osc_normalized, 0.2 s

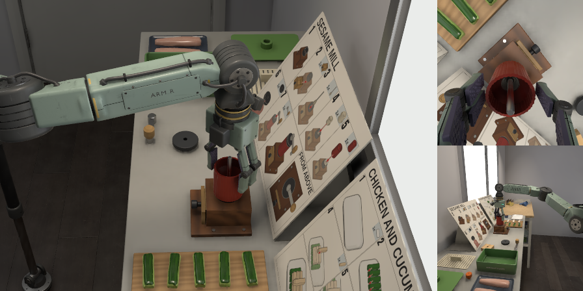R 813 80 123, 0 0 -100, -98 20 0, 72. Base. Camera 1185 -740 1006, -32 67 -67, 89 45 2

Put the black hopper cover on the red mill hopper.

[0.000, -0.001, 0.037, 0.000, 0.000, 0.000, -0.20, 0.000, 0.000, 0.000]
